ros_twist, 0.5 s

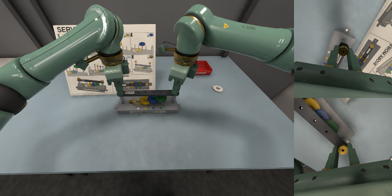R 508 -167 109, 0 0 -100, 80 -61 0, 24. L 534 50 110, -1 0 -100, 100 6 -1, 24. Base. Head -8 49. Camera 216 -11 413, 65 -9 -75, -14 -99 0

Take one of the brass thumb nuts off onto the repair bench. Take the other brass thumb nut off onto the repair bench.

right_twist: {linear: {x: -0.001, y: 0.000, z: 0.000}, angular: {x: 0.00, y: 0.00, z: 1.22}}
right_gripper: {position: 0.000}
left_twist: {linear: {x: -0.002, y: 0.001, z: 0.000}, angular: {x: 0.01, y: -0.01, z: 1.22}}
left_gripper: {position: 0.000}
cmd_vel: {linear: {x: 0.000, y: 0.000}, angular: {z: 0.000}}
head: {pan: 0.00, tilt: 0.00}
